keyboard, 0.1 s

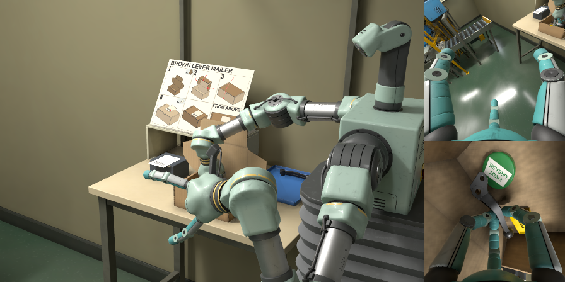R 27 811 1763, 20 93 32, -98 19 8, 8, tips 0 -5 146, 20 12 147, -7 3 146. L -65 471 984, -59 38 71, 73 -13 67, 142, tips 0 82 147, 71 -41 147, -71 -41 147. Base. Camera 1703, 0 33 94, 100 -1 0

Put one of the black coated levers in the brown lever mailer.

R> f1 x8
